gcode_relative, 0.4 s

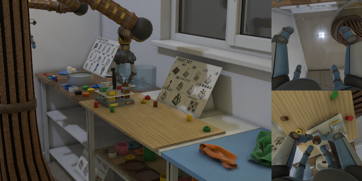R 550 -8 155, 0 -1 -100, -29 96 -1, 44, tips 0 -32 179, 32 0 179, 0 32 179, -32 0 179. L 111 655 309, 0 0 -100, 66 -75 0, 195, tips 0 110 179, 110 0 179, 0 -110 179, -110 0 179. Base. Camera -548 -2062 698, 48 84 -25, 87 -49 0

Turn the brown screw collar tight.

T1 G91 G1 X-0.4 Y1.0 Z-11.4 A-0.1 B0.0 C0.4 S44.6
